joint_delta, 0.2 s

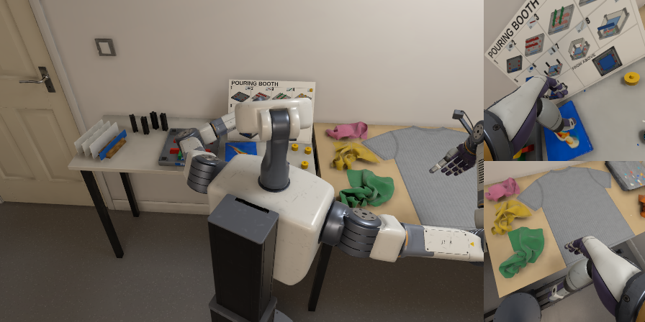R joints 67 64 -37 89 84 -100 50, 540 -392 1074, -24 49 -84, 85 -31 -42, 96, tips 15 -12 123, 21 106 124, 4 106 125, -13 107 122, -28 104 102. L joints 59 45 -53 92 35 -87 63, 651 321 916, 0 0 -100, -87 -49 0, 55, tips 15 -12 124, 24 -82 126, 7 -82 125, -10 -40 66, -22 -39 59. Torso joints 660. Base. Camera -534 -234 1846, 67 37 -65, 48 -88 -1

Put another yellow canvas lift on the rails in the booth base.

R500500500500501500500500t500500500i500500500m500500500r500500500l500500500 L529421484433477501487501t500500500i500500500m500499500r500500500l500500500 B500500500
